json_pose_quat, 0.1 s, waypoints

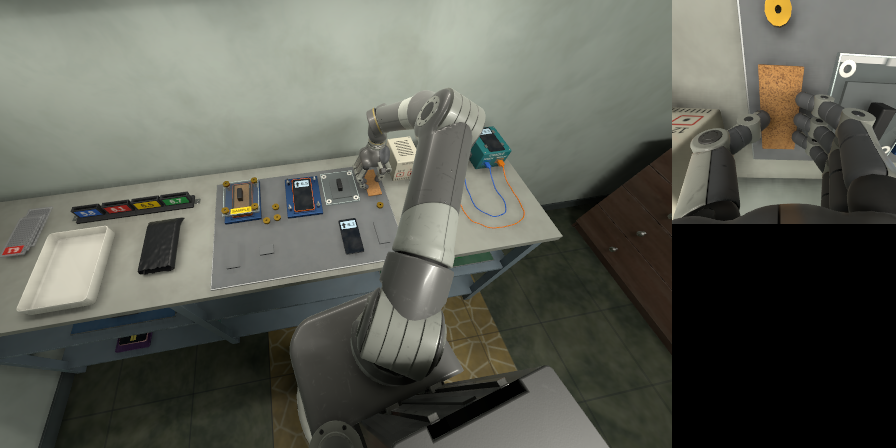R 666 -276 42, 1 2 -100, 19 98 2, 31, tips 0 -31 175, 30 23 178, 0 24 178, -30 24 178. Camera 5 131 894, 50 -20 -84, -36 -93 0
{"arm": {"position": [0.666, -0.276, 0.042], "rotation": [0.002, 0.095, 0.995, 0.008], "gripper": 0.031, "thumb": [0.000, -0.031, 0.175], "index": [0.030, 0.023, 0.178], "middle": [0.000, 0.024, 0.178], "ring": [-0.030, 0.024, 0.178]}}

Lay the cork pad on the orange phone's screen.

{"arm": {"rotation": [-0.002, 0.094, 0.995, 0.009], "gripper": 0.016, "thumb": [0.000, -0.021, 0.172], "index": [0.030, 0.017, 0.176], "middle": [0.000, 0.018, 0.176], "ring": [-0.030, 0.019, 0.176]}}
